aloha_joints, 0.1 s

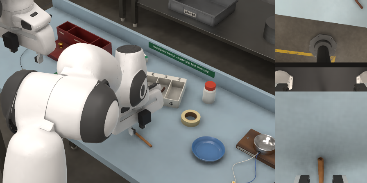R joints 11 19 2 117 -9 48 -53, 628 -241 34, -3 -11 -99, 96 -30 0, 28. L joints 33 -5 5 108 0 77 38, 484 30 301, 0 0 -100, 0 -100 0, 80. Camera -200 -767 1014, 64 41 -65, 53 -85 0
[0.574, -0.081, 0.084, 1.878, 0.007, 1.344, 0.656, 1.00, 0.191, 0.327, 0.040, 2.049, -0.158, 0.831, -0.930, 0.35]

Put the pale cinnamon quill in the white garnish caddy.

[0.574, -0.081, 0.084, 1.878, 0.007, 1.344, 0.656, 1.00, 0.191, 0.354, 0.038, 2.055, -0.164, 0.795, -0.924, 0.35]
